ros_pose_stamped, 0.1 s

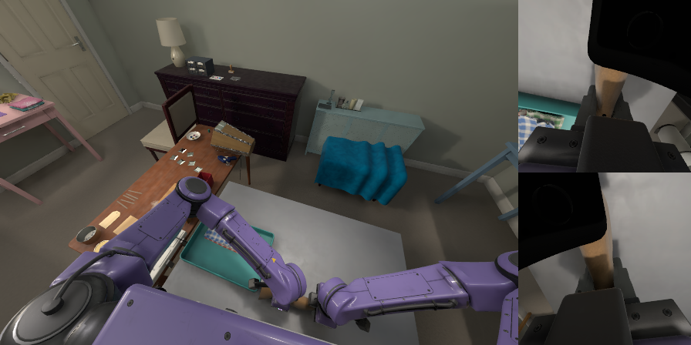R 214 -157 78, 0 -1 -100, 100 -7 0, 26. L 221 -32 79, 0 0 -100, -100 5 0, 24. Base. Camera 127 18 796, 64 15 -75, 23 -97 0
right_pose: {position: {x: 0.2144, y: -0.1575, z: 0.0779}, orientation: {x: 0.732, y: 0.681, z: -0.002, w: 0.004}}
right_gripper: {position: 0.0259}
left_pose: {position: {x: 0.2206, y: -0.0322, z: 0.0787}, orientation: {x: 0.688, y: -0.726, z: 0.001, w: 0.002}}
left_gripper: {position: 0.0239}
base: {forward: 0.0000, left: 0.0000, turn_left: 0.000}

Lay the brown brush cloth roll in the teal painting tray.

right_pose: {position: {x: 0.2279, y: -0.1492, z: 0.0978}, orientation: {x: 0.732, y: 0.681, z: -0.003, w: 0.002}}
right_gripper: {position: 0.0184}
left_pose: {position: {x: 0.2375, y: -0.0252, z: 0.0986}, orientation: {x: 0.684, y: -0.729, z: 0.001, w: 0.000}}
left_gripper: {position: 0.0167}
base: {forward: 0.0001, left: 0.0000, turn_left: 0.000}
